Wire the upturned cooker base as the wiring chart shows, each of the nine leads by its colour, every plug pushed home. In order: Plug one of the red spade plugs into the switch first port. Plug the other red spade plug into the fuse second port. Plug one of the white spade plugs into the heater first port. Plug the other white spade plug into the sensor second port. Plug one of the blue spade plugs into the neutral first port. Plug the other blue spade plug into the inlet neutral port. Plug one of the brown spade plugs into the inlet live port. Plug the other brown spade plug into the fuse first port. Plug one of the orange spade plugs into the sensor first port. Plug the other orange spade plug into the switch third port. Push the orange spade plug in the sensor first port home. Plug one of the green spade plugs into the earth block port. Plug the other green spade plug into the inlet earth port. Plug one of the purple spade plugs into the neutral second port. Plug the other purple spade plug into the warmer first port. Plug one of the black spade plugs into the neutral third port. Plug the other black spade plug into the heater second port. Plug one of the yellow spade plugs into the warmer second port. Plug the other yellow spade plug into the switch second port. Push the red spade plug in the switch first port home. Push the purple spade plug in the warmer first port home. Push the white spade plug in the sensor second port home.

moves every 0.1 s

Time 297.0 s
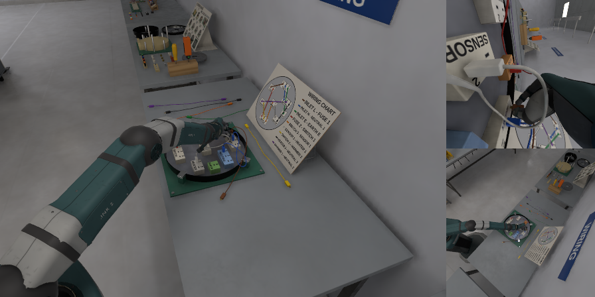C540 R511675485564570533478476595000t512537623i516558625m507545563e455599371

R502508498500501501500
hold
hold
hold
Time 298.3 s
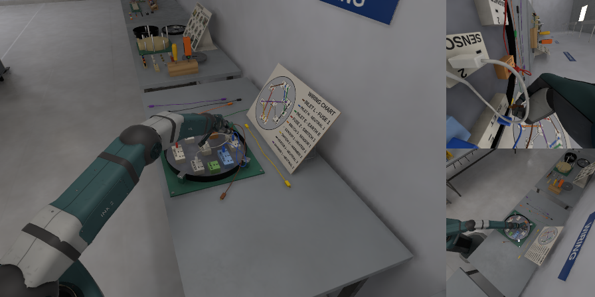C540 R511672485565572526472491596000t513537623i516558625m507545563e455599371

hold
hold
R500494500
R500487500
R500478499
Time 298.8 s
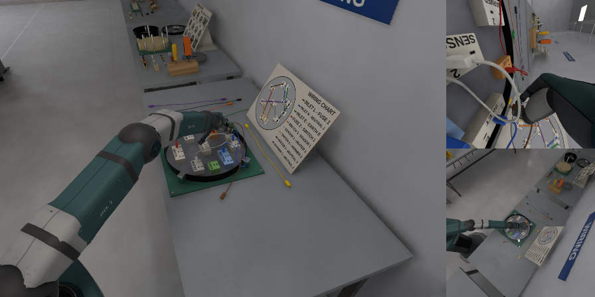C540 R511669485565572526472491596000t513537623i516558625m507545563e455597370

R500473499
R501475500
R501482500499500500500
R501491500
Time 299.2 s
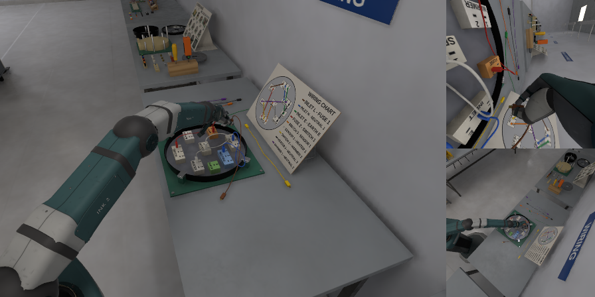C540 R511660485565572525472492596000t513537623i516558625m507545563e454591369

hold
R500500499
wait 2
R500500500
hold
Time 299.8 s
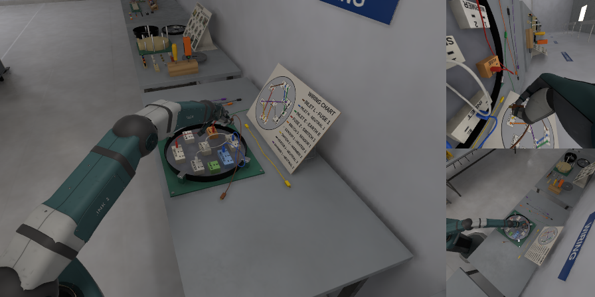C540 R511660485565572525472492596000t513537623i516558625m507545563e454591369

R501499499502503503500t505528488i505473487
R502496498504507509500t505524491i505476490
R505494496507513517500t504521492i504479491
R507493494510518524500t504519493i503481492
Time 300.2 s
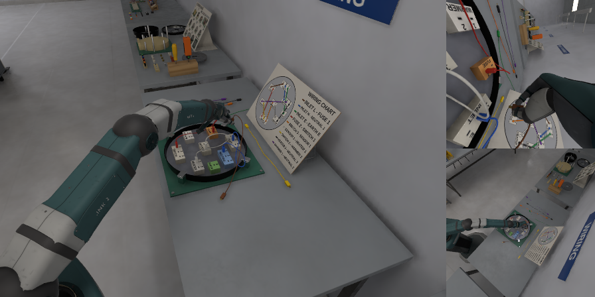C540 R512659484558578523483484597000t513537624i516558625m507545563e455590368

R509493494512522528500t504518493i503483493
R509494494513523530500t504517494i503484494
R509497495513524530500t503516494
R510499495513524530500t503515495i503485495
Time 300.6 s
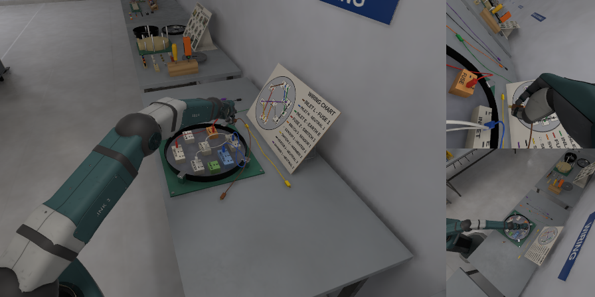C540 R514657482529592525524468592000t514536624i516558625m507545563e457588367

R511499496514524529500
R511500496515524529500
R512502496515524529500t502514495i501486494
R514503495515525529500
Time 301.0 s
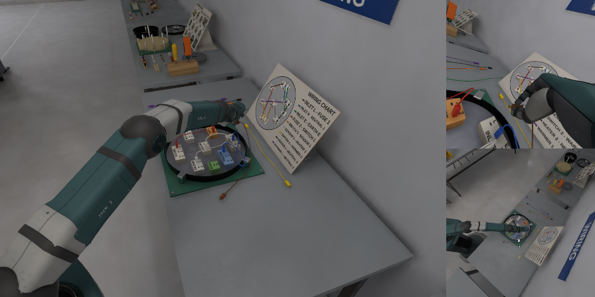C540 R517657480501592539566470569001t514536624i517558625m507545563e460589365

R515505495515525528500
R516507495516525528500
R517513495515523526500
R516523495514521523500
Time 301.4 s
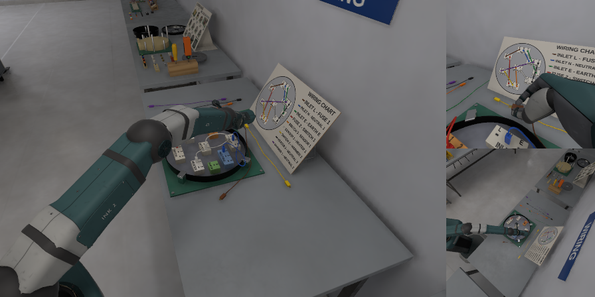C540 R523660480484578561593491537001t514536624i516558625m507545563e463592364

R512531496510516517500
R507535497506509510500
R504532498
R502524499i502487495
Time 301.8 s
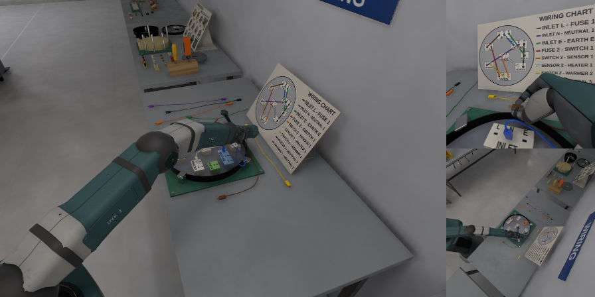C540 R526673479481568570597504522001t514536624i516558625m507545563e465601365

R501514499
hold
R500501500
hold
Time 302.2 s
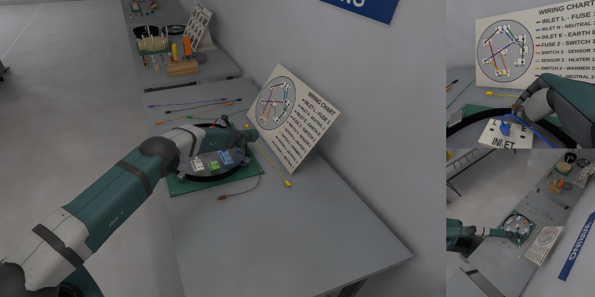C540 R526676479481568571597504522001t514536624i516558625m507545563e466604366

hold
R501503499502500499500t502511497i502489497
R502506498503500498500t502509498i501492498
R502507499502500498500t502507498i501493498
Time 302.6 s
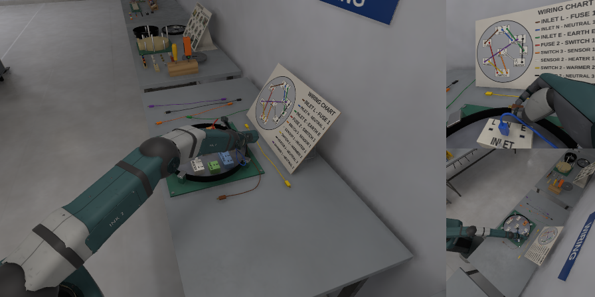C540 R526678479483567572598502522001t514536624i516559625m507545563e466604366

R501506500t502506498i501494498m500500501
R501505500
R500506500t500505499i501495499m500499502
Rm499499503
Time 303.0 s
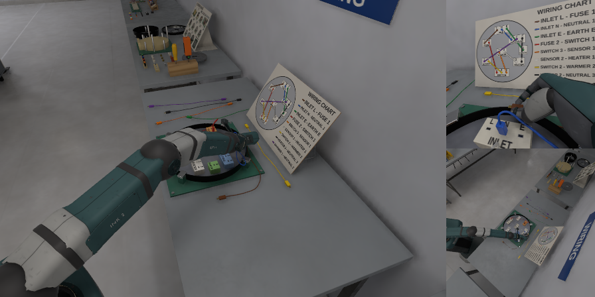C540 R527679479483567572598501522002t516535624i516559625m507545564e466606366

R500504500i500496499
Rt499505499m500500503
Rm500500502
Rm500500502
hold
Rt500505499
Rm500500501
R500501500t500507498i501494498
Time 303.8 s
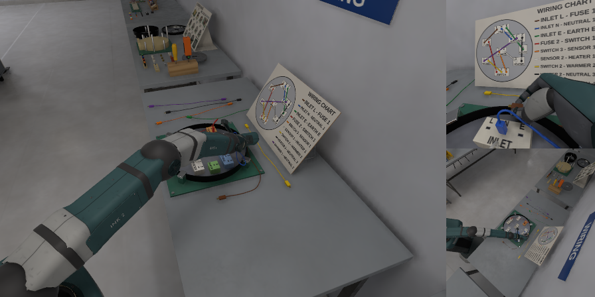C540 R527679479483567573598501522002t516535625i516559625m506544568e466606366

R500491500t500515495i502486495
R499480500499499499500t502523491i504478491m500500499
R496469502497495494500t503527489i505475489m500500497
R490469504493490488500t503526489
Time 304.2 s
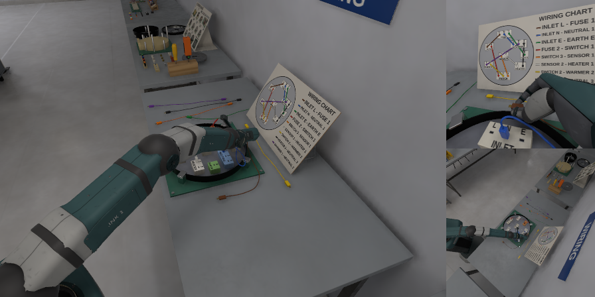C540 R526672479483569571597498525000t515536624i516558625m506544567e465600365

R483475507487482479500m500500497
R477484510482475471500m500500497
R477489510480471466500
R478490510480470465500
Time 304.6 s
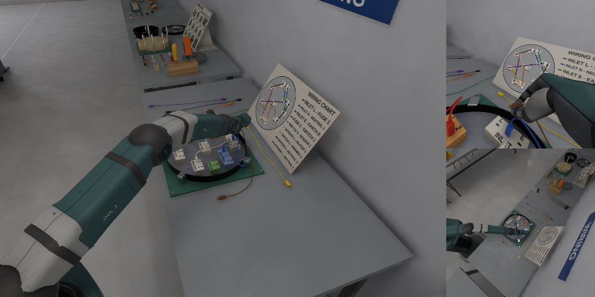C540 R519665481494587549578474557000t515537624i516558625m507544564e462594366

R480491509481470464500
R479491509482470464500
R481493509482471464500
R483493510483471464500
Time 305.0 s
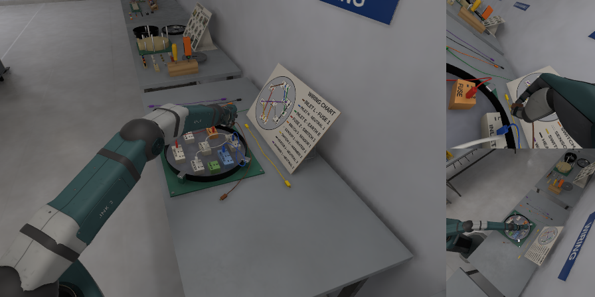C540 R512662484525593528530465589000t515537624i516558625m507544563e457593368

R484494510483471464500
R485496510484472465500
R488505509488477472500
R491517507492484480500
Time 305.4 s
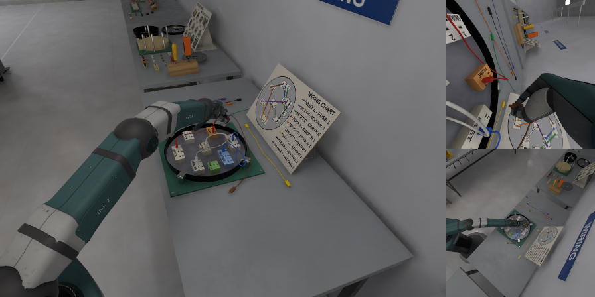C540 R508661488557579525481484597000t515537624i516558625m507544563e453594370

R496527503496492490500
R500531499
R505524494
R509514491500501500500
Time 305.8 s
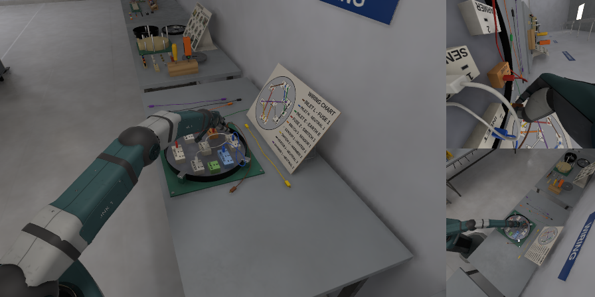C540 R508672488562574526473490596000t515537624i516558625m507544563e454601372

R510505490500502500500
R508501491
R504499495
R502499498
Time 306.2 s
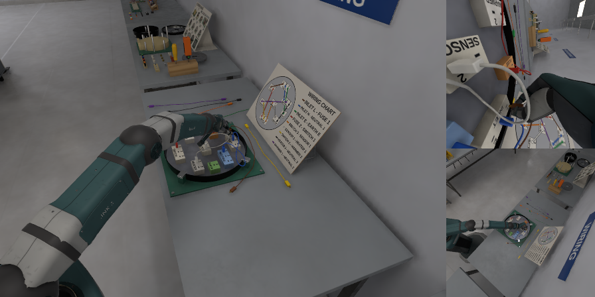C540 R511673485563574525475490596000t515537624i516558625m507544563e455599371

hold
R501501499500500500500
hold
hold
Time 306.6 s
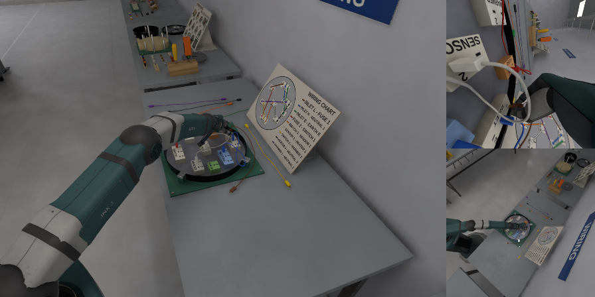C540 R511673484563574525475490596000t515537624i516558625m507544563e455599371

hold
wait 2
R500501501499500500500
R500503502498499500500
R500505502498499500500
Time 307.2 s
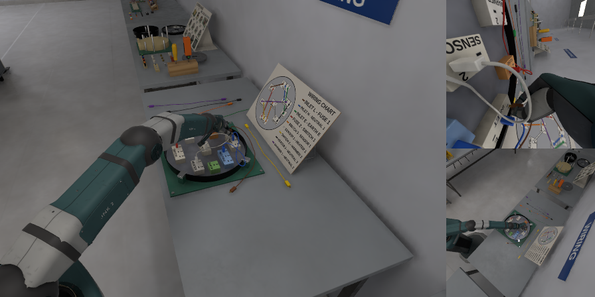C540 R511674485563574524474491596000t515537624i516558625m507544563e455600371

R500506501
R500504500
hold
hold
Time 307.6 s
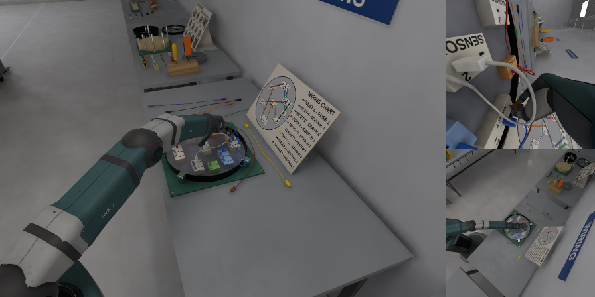C540 R511675485563574523474492596000t515537624i516558625m507544563e455602371

hold
hold
hold
R500503499501501501500t505532484i507468483m500501499
R500503499503502502500t505534483i507467482
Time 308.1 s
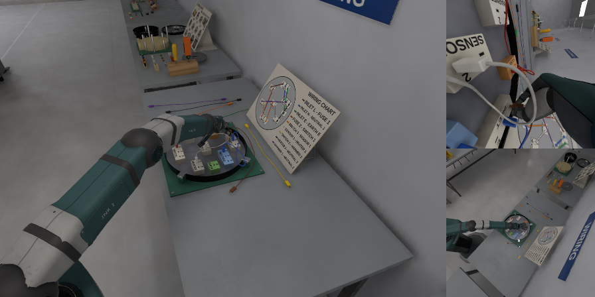C540 R511675485562575524475490596000t514537624i516558625m507545563e455601371

R500504498505503503500
R501506499506504504500
R501507499505504504500
R501509499505503503500
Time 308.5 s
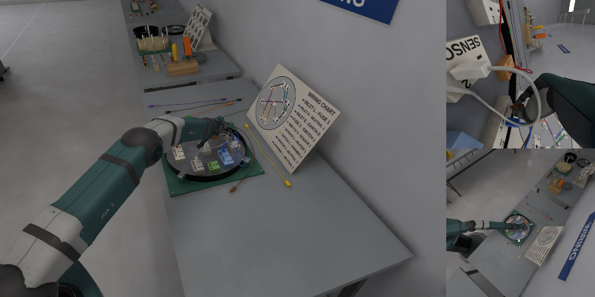C540 R511675485560575527480481596000t512538624i516558625m507545563e455600371

R500510499504503503500
R501510499503502502500
R501509498
R501509498500501501500
